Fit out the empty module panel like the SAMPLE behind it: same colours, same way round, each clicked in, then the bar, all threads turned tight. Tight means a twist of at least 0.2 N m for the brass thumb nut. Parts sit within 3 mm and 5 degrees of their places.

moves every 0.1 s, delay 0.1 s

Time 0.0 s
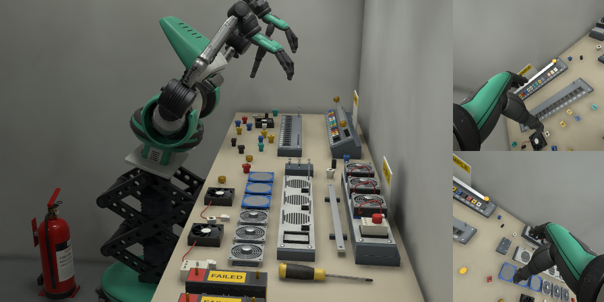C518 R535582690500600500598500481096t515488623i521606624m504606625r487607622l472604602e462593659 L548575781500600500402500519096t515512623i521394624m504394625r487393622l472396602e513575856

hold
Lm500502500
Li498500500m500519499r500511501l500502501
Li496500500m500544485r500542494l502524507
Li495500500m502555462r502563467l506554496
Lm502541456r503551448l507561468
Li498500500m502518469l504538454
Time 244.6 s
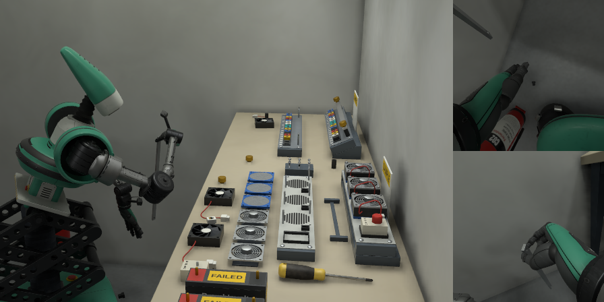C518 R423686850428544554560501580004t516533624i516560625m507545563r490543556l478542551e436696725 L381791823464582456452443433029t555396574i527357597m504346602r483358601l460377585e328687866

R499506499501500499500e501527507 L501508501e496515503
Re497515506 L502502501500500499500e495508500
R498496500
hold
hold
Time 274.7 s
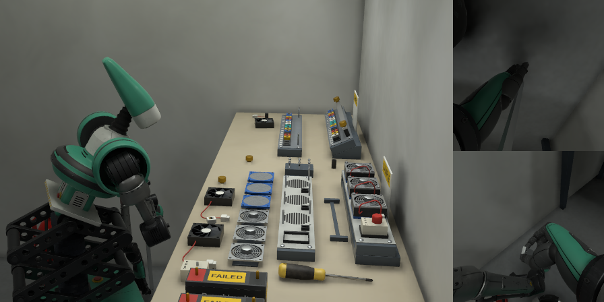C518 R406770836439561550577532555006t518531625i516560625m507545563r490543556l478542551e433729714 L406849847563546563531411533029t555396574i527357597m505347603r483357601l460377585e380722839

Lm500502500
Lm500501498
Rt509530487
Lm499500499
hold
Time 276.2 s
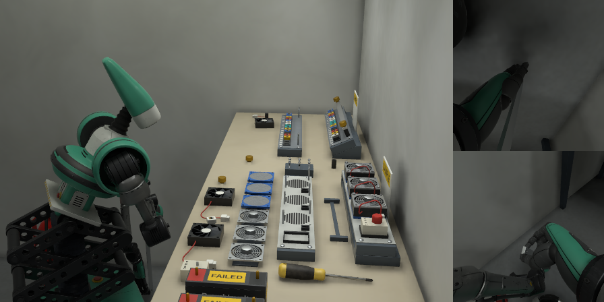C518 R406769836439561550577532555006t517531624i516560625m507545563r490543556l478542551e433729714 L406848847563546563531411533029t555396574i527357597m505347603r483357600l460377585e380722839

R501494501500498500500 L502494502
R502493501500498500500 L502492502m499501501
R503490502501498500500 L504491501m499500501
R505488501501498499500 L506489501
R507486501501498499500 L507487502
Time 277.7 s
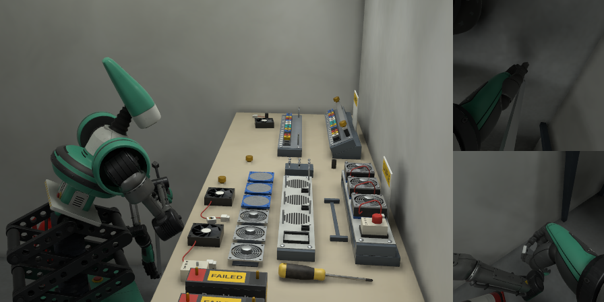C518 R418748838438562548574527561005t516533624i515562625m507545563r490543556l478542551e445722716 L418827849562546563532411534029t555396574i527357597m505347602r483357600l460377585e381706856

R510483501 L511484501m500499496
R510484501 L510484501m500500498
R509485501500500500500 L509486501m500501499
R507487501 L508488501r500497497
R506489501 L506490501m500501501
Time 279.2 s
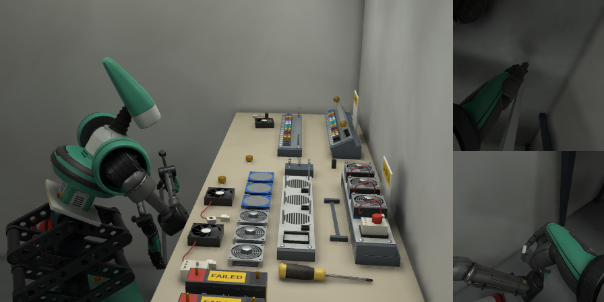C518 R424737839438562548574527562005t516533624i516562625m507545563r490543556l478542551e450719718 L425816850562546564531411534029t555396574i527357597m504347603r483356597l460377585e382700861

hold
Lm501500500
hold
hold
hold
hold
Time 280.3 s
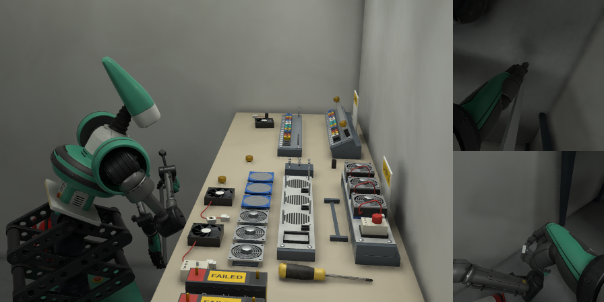C518 R424736839438562548574527562005t517533624i518561625m507545563r490543556l478542551e444721718 L425815850562546563531411534029t555396574i527357597m504347602r483356597l460377585e378700860

R500495500e484502500 L500496500e490499497
R500495500e485501500 L499496500e491499497
R500494500e485499500 L500494501m500501501e491497497
R500495500e485498500 L500494500m500500501e491498497
R500495500e486498500 L500494500m500501502e491498496
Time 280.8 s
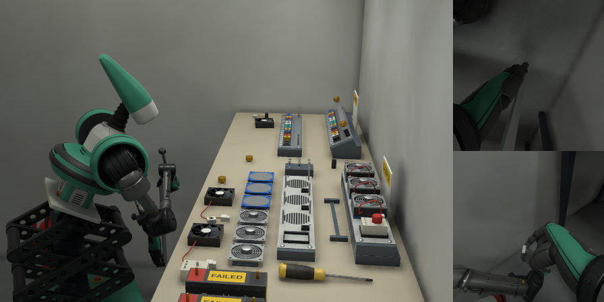C518 R424734839438562548574527562005t517533624i518561625m507545563r490543556l478542551e436721718 L425813850562546564531411534029t555396574i527357597m505346601r483356597l460377585e373699859

R500494500e486497500 L499495500m500501501e492498496
R500495499e487497500 L500495500e493497496
R500494499e487496500 L500495500e493497496
R499495500e487497501 L500495499e493498496
R500495500e488497501 L500495500m500501501e493498496
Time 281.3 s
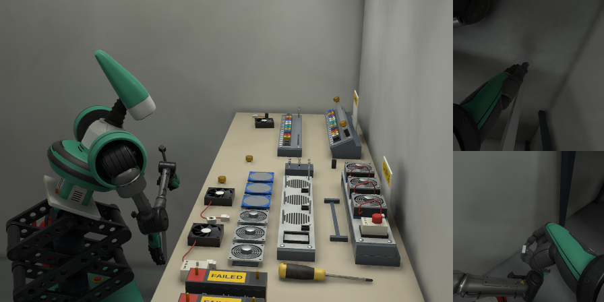C518 R424731839438562548574527562005t517533624i518561625m507545563r490543556l478542551e429720719 L425810850562546563531411534029t555396574i527357597m505347602r483356597l460377585e369697857

R500497500e488497501 L500496500e494499496
R500496500e489497501 L499496500m499501502e494499497
R499496500e489498501 L499497500m500500501e494499497
Re490499501 Le494500497
R500498499e490500501 L500498500
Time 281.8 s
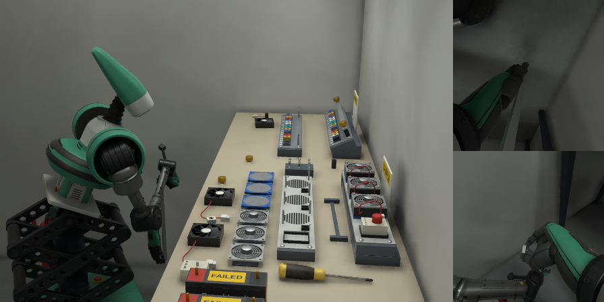C518 R424730839438562548574527562005t517533624i518561625m507545563r490543556l478542551e424718719 L425809850562546563531411534029t555396574i527357597m504347602r483356597l460377585e366697855

Re490500502 Lm499500500e495502498
Lm499500500
R500499500
hold
Lm501500500
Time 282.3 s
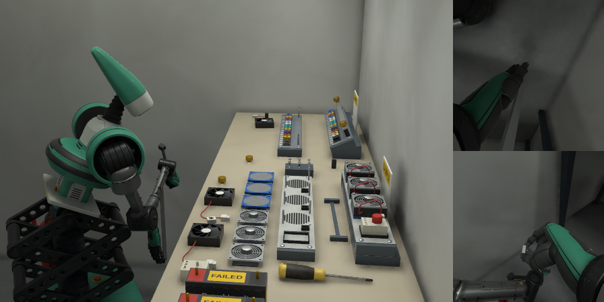C518 R424730839438562548574527562005t517533624i518561625m507545563r490543556l478542551e421719720 L425809850562546563531411534029t555396574i527357597m504346602r483356597l460377585e365697855

hold
Lm501500499
hold
hold
R500498500e504498499 L500499500
Re506497498 L500498500m500501501
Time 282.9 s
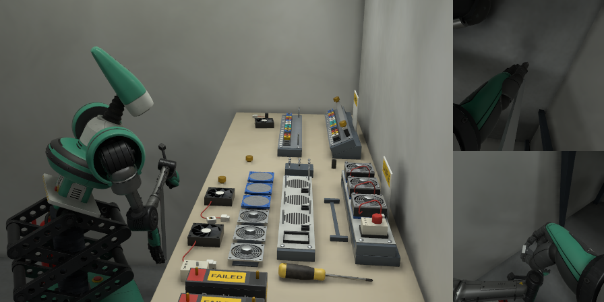C518 R424729839438562548574527562005t517533624i518561625m507545563r490543556l478542551e422718720 L425809850562546563531411534030t555396574i527357597m505346600r483356597l460377585e365697855

R500497500 L500498500e496500498
Re506497499 Lm500501502e495501497
R499497500 L500498500m500501502
Rt507526489i502475489e506496498 L500497500
R500497499 L500497500
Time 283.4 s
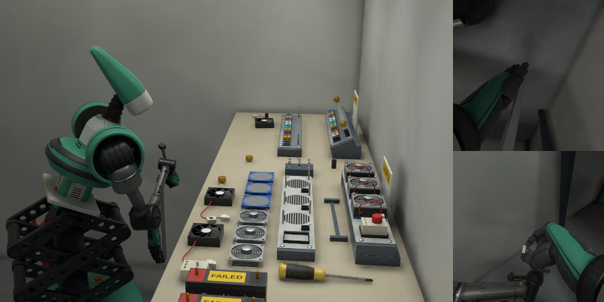C518 R424729839438562548574527562005t517533624i518561625m507545563r490543556l478542551e424717719 L425808850562546563531411534029t555396574i527357597m505346602r483356597l460377585e363697854

R501496500e505495498 L500497500
R500497500i501474488e505495498 L500497500
R500496500e505494498 Lm499500500
R499497499e504495498 L500497500
R500496500i504476490e504495499 L500496500e496499497
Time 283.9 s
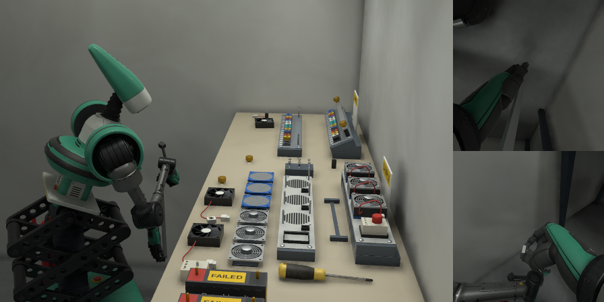C518 R424727839438562548574527562005t518532624i515561625m507545563r490543556l478542551e427714718 L425807850562546563531411534029t555396574i527357597m504346602r483356597l460377585e363695853

R500496500e505494499 L500496500m500501500e496498497
R500496500e505494499 L500496500e498498497
R500495499e504493498 L501495500e499497498
R499495499i502475489e504493498 L500496499m501501502e499497498
R499495500e504493499 L499496500e499496498
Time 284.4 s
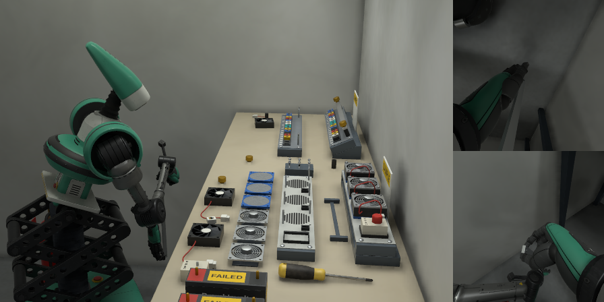C518 R424725839438562548574527562005t518533624i518561625m507545563r490543556l478542551e429711718 L425805850562546563531411534029t555396574i527357597m504347601r483356597l460377585e362694852

R500496500e504492499 L499496500e499496498
R500495500t506528488i504476490e504492499 L500495501m500501501e499496498
R500494500e504492499 L501495500e499496498
R500495499e504492499 L500495500e499496498
R500495499t504525489i496472486e504491498 L500495500m500499499e499495497
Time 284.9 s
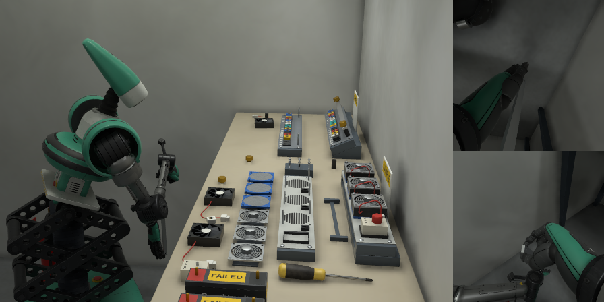C518 R424723839438562548574527562003t518535623i526561626m507545563r490543556l478542551e431707717 L425803850562546563531411534029t555396574i527357597m505347603r483356597l460377585e361692851

R500494500t506524490i495471485e504491499 L500494500e499495497
R500494500e504491499 L500494500e499495497
R500494500t509525489i501474488e504491499 L499495500e499495498
R500494500500500500500t509528487i504479491e504491499 L500495500e499495497
R500494500e503490499 L500495499e499495497
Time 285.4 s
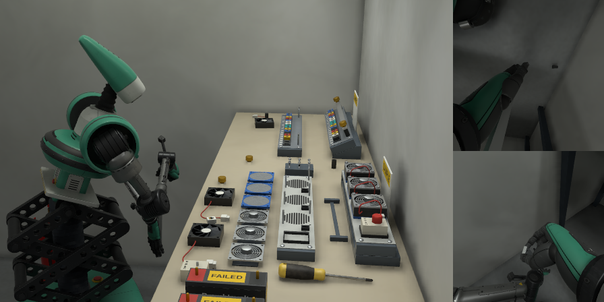C518 R424720839438562548574527562005t518532624i517559624m507545563r490543556l478542551e433702717 L425800850562546563531411534030t555396574i527357597m505346601r483356597l460377585e361689850

R500494499e503490499 L500494500m499501501e499495497
R500493499t506528488i503477490e503490499 L500494500e499494498
R499494500e503490499 L500494500m499501502e499495498
R500494500e504489499 L500494500e499495498
R500494500e504489499 L500494500e499494497
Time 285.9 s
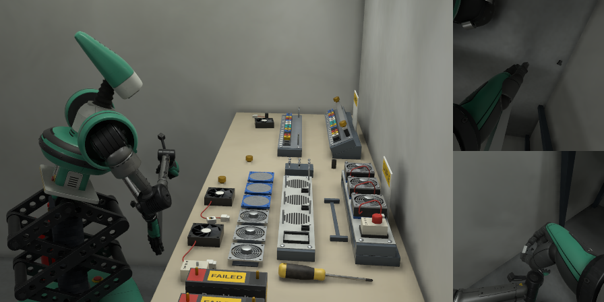C518 R424718839438562548574526562005t517533624i516560624m507545563r490543556l478542551e434697716 L425797850562546563531411534030t555396574i527357597m504346601r483356597l460377585e360686849

R500493499e503489499 L500494500e499494497
R500493499e503490499 L500494500m500501501e499494497
R500494500e503490499 L500494500m501501501e499494498
R500494500e503489500 L500494500m501500500e499494498
R499493500e503489500 L500493500m501500499e499494497
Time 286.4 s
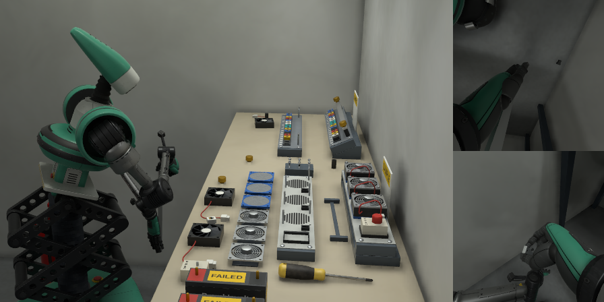C518 R424715839438562548574526562005t517532624i516560625m507545563r490543556l478542551e436691716 L425794850562546563531411534029t555396574i527357597m504347602r483356597l460377585e360683848

R499493500e503489499 L500493500m500500499e499494497
R500493500e503489499 L500494500m500500499e499494497
R500494499e503489499 L500494500m500502501e499494497
R500494499e503489499 L500494500e499494498
R500494500e502490500 L500494500m499501501e499495498
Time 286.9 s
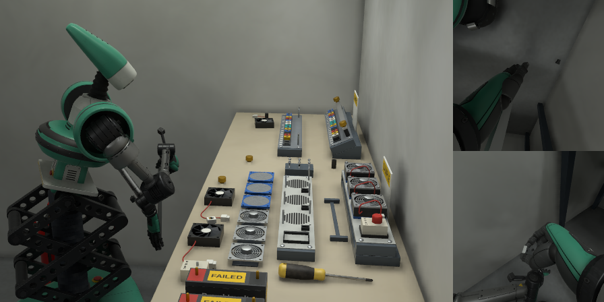C518 R424712839438562548574526562005t517533624i516560625m507545563r490543556l478542551e437685715 L425791850562546563531411534029t555396574i527357597m505347601r483356597l460377585e359680846

R500493500e502490500 L500494500m499499499e499495498
R500493500e503489500 L500494500e499494498
R500494499t506528488e502489499 L500494500e500494497
R500494499e500491500 L499495500e500495497
R500494500e499492500 L499495500e499495498
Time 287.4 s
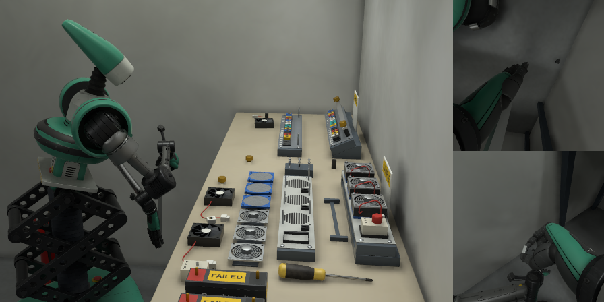C518 R424709839438562548574526562005t517533624i516560625m507545563r490543556l478542551e438680715 L425788850562546563531411534030t555396574i527357597m504346600r483356597l460377585e359677845

R500494500e499493500 L499495500e499495498
R499494500e499493500 L500494500m501500501e499495498
R499494499e499493500 L500494500e499495498
R500494500e499493500 L500494499m501501502e500495498
R500494500e499493500 L501495500m500503504e500495498
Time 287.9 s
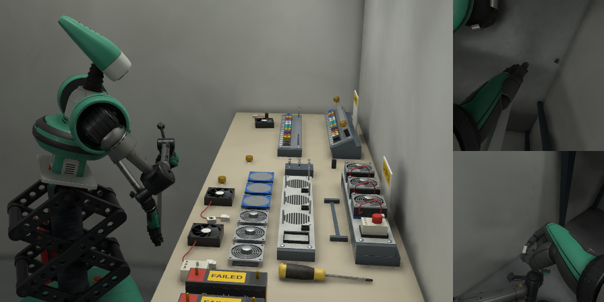C518 R424706839438562548574526562005t517533624i516560625m507545563r490543556l478542551e437677715 L425785850562546563531411534030t555396574i527357597m505345600r483356597l460377585e358674844

R500495500e499493500 L501495500m500503504e500496497
R500495499e499493500 L500495500e499496498
R500495499e499493500 L500495500e499496498
R500495500e499494500 L500495500m499501501e499496498
R500496500e499494500 L500496500e499496499
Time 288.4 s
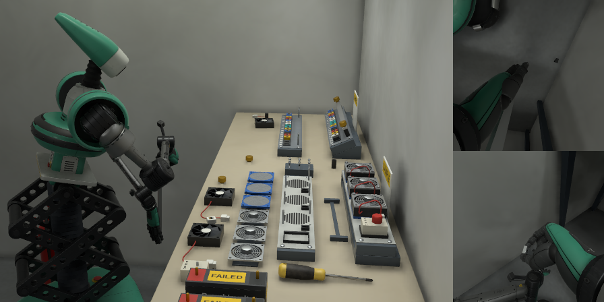C518 R424704839438562548574526562005t517533624i516560625m507545563r490543556l478542551e437674715 L425783850562546563531411534029t555396574i527357597m505348604r483356597l460377585e358672843

R500495500e500495500 L500496500e500496499
R500496499e500495500 L499496500e499496499
R500495500t505528488e499495500 L500496500e499496498
R500496500e499495500 L500496500m500500499e499497498
R499496500e499495500 L500496500e500497498
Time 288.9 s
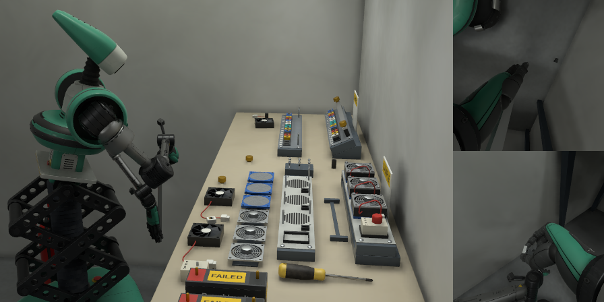C518 R425702839438562548574526562005t517533624i516560625m507545563r490543556l478542551e436671715 L425781850562546563531411534029t555396574i527357597m504348604r483356597l460377585e358671842

R499497499e500496500 L500497500e500497499
R500496500e500496500 L500497500e500498499
R500497500e500497500 L500497500m501499500e499498499
R500496500e500496500 L500497500e499498499
Re500497500 L500497500e500498499
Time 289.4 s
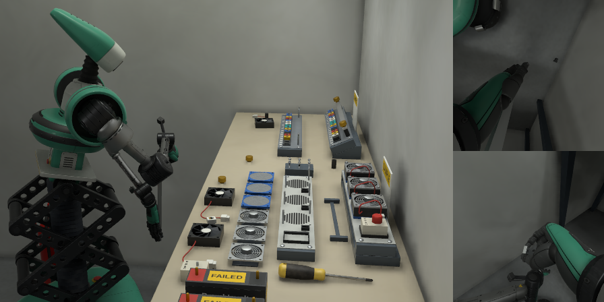C518 R424701839438562548574527562005t515533624i516560625m507545563r490543556l478542551e436669715 L425780850562546563531411534029t555396574i527357597m504346602r483356597l460377585e357669842

R500497499 Le500498499
L500498500
R500498500 Lm499500500
R500498500 L499498500
Lm500501501
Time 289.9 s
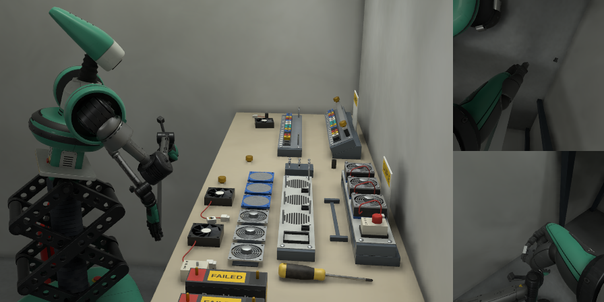C518 R424700839438562548574527562005t515533624i516560625m507545563r490543556l478542551e436668715 L425779850562546563531411534029t555396574i527357597m504346602r483356597l460377585e357668842

L500498500m500501500
hold
hold
hold
hold
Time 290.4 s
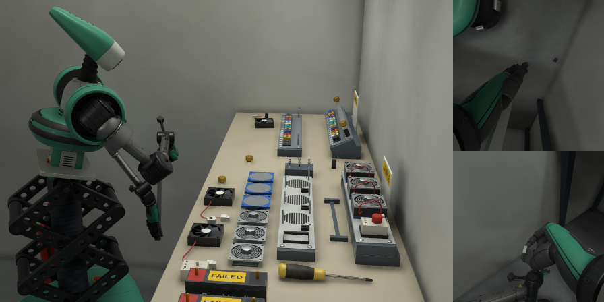C518 R424700839438562548574527562005t516533624i516560625m507545563r490543556l478542551e436668715 L425779850562546563531411534029t555396574i527357597m504347601r483356597l460377585e357668842

R501499500 L499500499
R503499500500499499500
R505499500500497497500 L498500497501501500500
R507499499500496496500 L497501496501502499500
R509499499501495495500 L496502495500502499500
R510499499501495495500 L495501494500503500500
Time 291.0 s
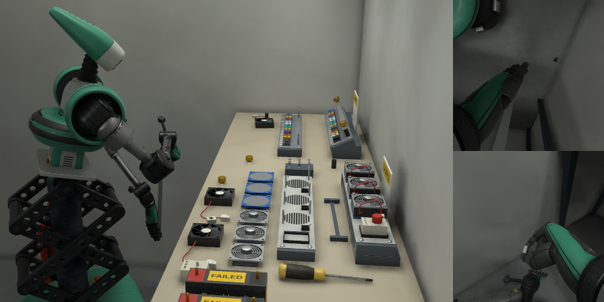C518 R427700839439565545572522566005t517533624i516560625m507545563r490543556l478542551e438666715 L424779849564545562531411533029t555396574i527357597m504347601r483356597l460377585e356669841

R511499499502494494500 L494501494501503500500
R512499500502494493500 L494502494501503499500
R512500499502493493500 L494502494
R511500499502493493500e507489500 L494502494
R510500498501491493500 L493502496501499500500
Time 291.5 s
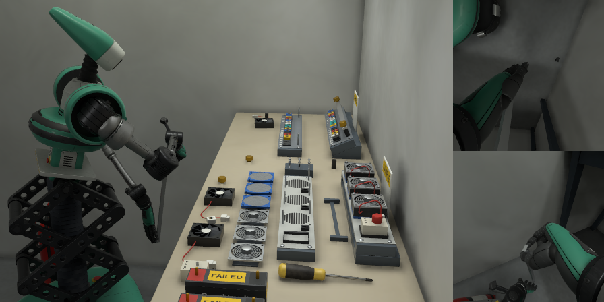C518 R433701838442571540566511574004t520534624i516561625m507545563r490543556l478542551e442663715 L421780845566544560532410531029t555396574i527357597m504347602r483355597l460377585e354669841

R508500498501489493500 L494502497501498500500
R505503497500486492500t501526489 L493504498500497500500
R503502497500484491500 L493504500500496499500
R500502496499481491500 L493504501501496499500
R498502495499480491500 L493504501501496499500
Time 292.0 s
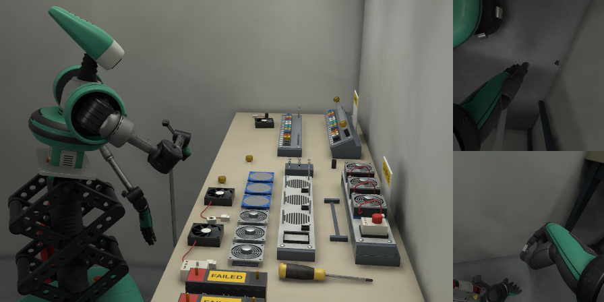C518 R436702836445580525545503589004t520534624i516561625m507545563r490543556l478542551e445657717 L417782845563543564529410532029t555396574i527357597m504347602r483355597l460377585e353670838

R498503495499479490500e505486511 L493504501500496500500
R498504495500479490500t500525489e508482511 L493505501500496500500
R498503495501480490500e508481510 L494505501500495499500
R498503494502480490500e505484509 L493504501501495499500
R498503494503480490500e501490509 L493503502501496500500
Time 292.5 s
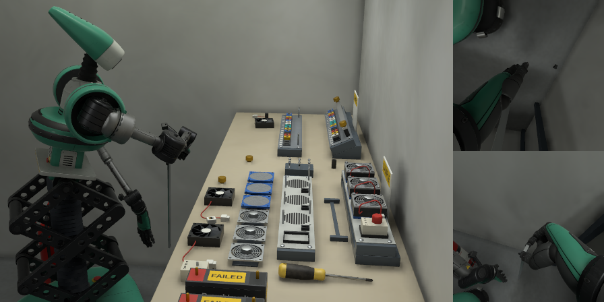C518 R435705833454589506509498600003t519534623i516561625m507545563r490543556l478542551e448649723 L413785846558542570526409533029t555396574i527357597m504347602r483355597l460377585e352672836

R498504494503479491500t499525489i505475489e497496509 L493504501501496500500
R498504494504479491500e496498508 L493505501500495500500
R498503494505480491500e499494507 L493505501500495499500
R496503494505480492500e499495506 L494504502501496499500
R496504494506481492500e497500505 L493504501501496500500
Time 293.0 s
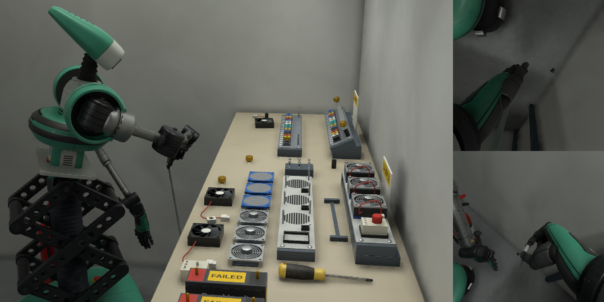C518 R435707830467594499475492597003t518535623i515561625m507545563r490543556l478542551e447647726 L410787847553541574522409534029t555396574i527357597m504347602r483355597l460377585e352673834

R494505496507482493500t499524490e495504503 L493504500500496500500
R492505497508483493500e495504503 L494504500500495499500
R490506497508483494500e495505502 L493505501501495500500
R490506498509484494500e495506501 L493504501501496500500
R489507499510485495500e494507501 L493504501500496500500
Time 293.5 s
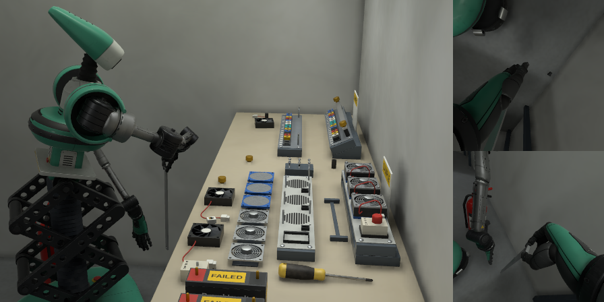C518 R431711828480598504442484580003t517535623i515561625m507545563r490543556l478542551e444649728 L406790848547540579519408535029t555396574i527357597m504347602r483355597l460377585e352676831

R488506499510485496500e494507501 L494504501500496499500
R488506499510485497500e495504502 L494505501501495499500
R488507499510486498500e496502503 L493505500501495500500
R489507500511486498500 L493504500501496500500
R489507499511485498500 L493504501501496500500
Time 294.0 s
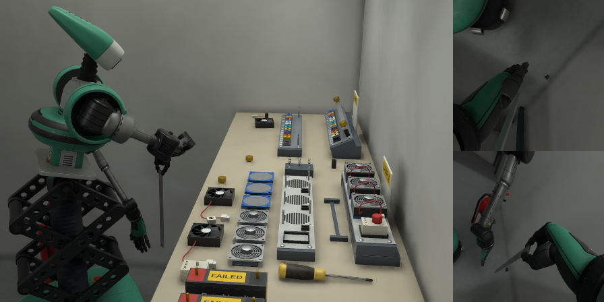C518 R425714828482597518423475558003t516535623i515561625m507545563r490543556l478542551e441651729 L402792848541538583516408535029t555396574i527357597m504347602r483355597l460377585e352677828

R489507499510485499500 L493504501500496500500
R490506499510486500500 L494504500500496500500
R491505499508489500500 L495504500500496500500
R493504500507491500500 L496503500501497499500
R495503500505493500500 L497502501501498499500
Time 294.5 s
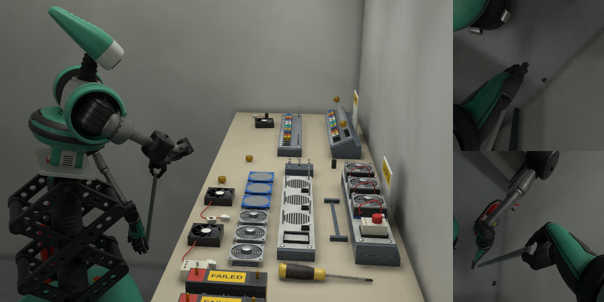C518 R420717828479594528412469536003t515535623i515561625m507545563r490543556l478542551e437654732 L399794849535538586513407536029t555396574i527357597m504347602r483355597l460377585e352678826

R497502500503495501500e497497505 L498501500500499500500
R499500500
hold
hold
Rt502524490i505473488
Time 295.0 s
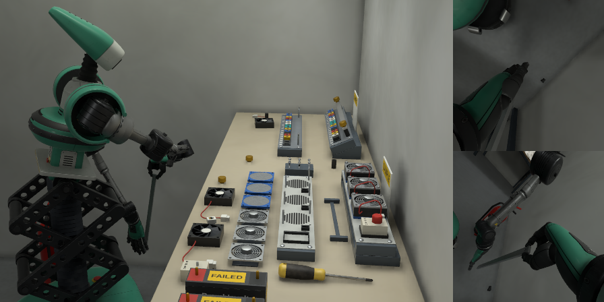C518 R419718829476592530410467530003t515535623i515561625m507545563r490543556l478542551e435653734 L399795849534537586512407535029t555396574i527357597m504347602r483355597l460377585e352679826

L500500499
R499504499e498509498 L499504499e499505497
R499511499e497522496 L498511499e497512498
R499519499e499535494 L497518499500500501500e496520501
R501524500500500501500e501541495 L498524499e496525503
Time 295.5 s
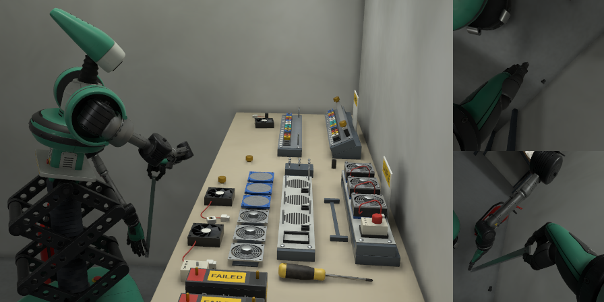C518 R418723828476592530410467530003t511535623i517561625m507545563r490543556l478542551e434661733 L398799848534538586513407536029t555396574i527357597m504347602r483355597l460377585e352683825

R501528500t507523490e500543496 L498528500500500501500e498528501
R500526500e501541496 L499527500e499527502
R500522500e504538495 L500522500e498525505
R500520500e505537495 L500520500e496523507
R500520500e504537496 L500521500e496524507
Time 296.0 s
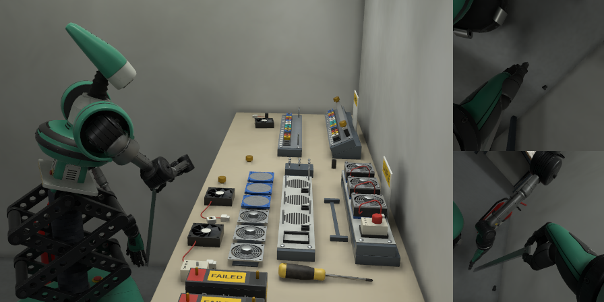C518 R418737828475592530411466530003t513535623i517561625m507545563r490543556l478542551e435682731 L397813848533538586514408536029t555396574i527357597m504347602r483355597l460377585e351697826

R500520500e504537496 L500521500e496524507
R500520500t507524490i504474488e504537496 L500520500e496524507
R500521500e504537497 L500521500e497524506
R500519500e504537497 L501520501e496523507
R500519500e503537497 L501519501e496524507
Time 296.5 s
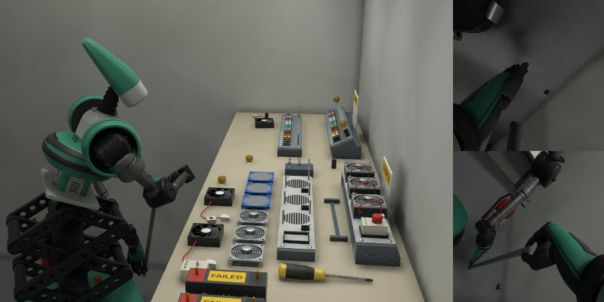C518 R418748828475592530411466530004t517534623i515561625m507545563r490543556l478542551e437702729 L397824848533538586514408536029t555396574i527357597m504347602r483355597l460377585e349710830

R500519500e502537498 L502520500e496524506
R500518500t501524490e502537498 L502518501e496524506
R501513500e504536498 L503514501501500499500e494521508
R501506500500500499500e503528499 L504507501e494515508
R501500500e500513500 L504501502e496506503
